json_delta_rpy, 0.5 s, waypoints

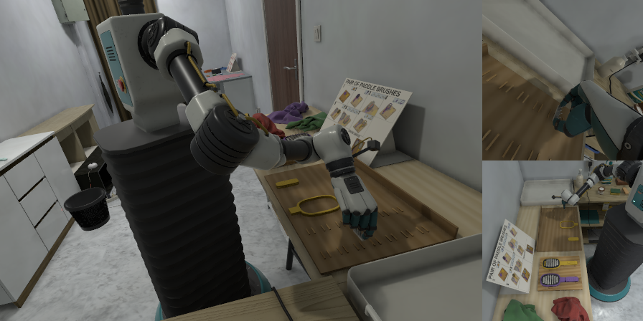R 215 -573 62, 1 -1 -100, -41 -91 0, 16, tips 15 24 124, 15 68 125, 7 43 65, -9 41 57, -21 40 52. Base. Camera -270 -858 525, 48 77 -42, 80 -58 -14

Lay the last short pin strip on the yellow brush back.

{"arm": {"position": {"x": 57.5, "y": 68.8, "z": 40.8}, "rotation": {"roll": 0.2, "pitch": 0.4, "yaw": 27.3}, "grip": 0.02, "thumb": {"thumb_x": 1.0, "thumb_y": 15.0, "thumb_z": -4.0}, "index": {"index_x": 2.0, "index_y": -13.5, "index_z": -3.5}, "middle": {"middle_x": 0.0, "middle_y": 1.0, "middle_z": -1.7}, "ring": {"ring_x": -1.0, "ring_y": 0.9, "ring_z": -0.7}, "little": {"little_x": 0.3, "little_y": 0.1, "little_z": 0.0}}, "base": {"forward": -0.1, "left": -0.1, "turn_left": 0.0}}
